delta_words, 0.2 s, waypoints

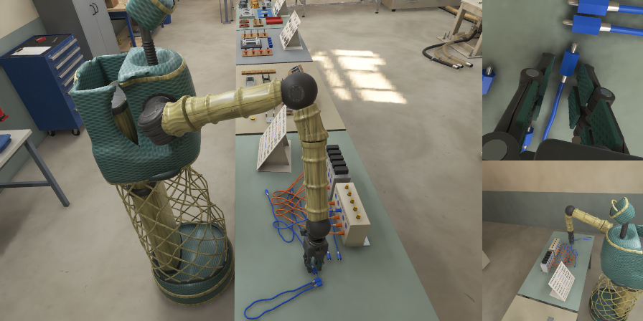R 235 1121 656, 1 100 -7, -98 -1 -19, 29. Base. Camera 1141, -3 65 76, 100 5 0

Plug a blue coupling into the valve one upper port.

R down 3 B500500500
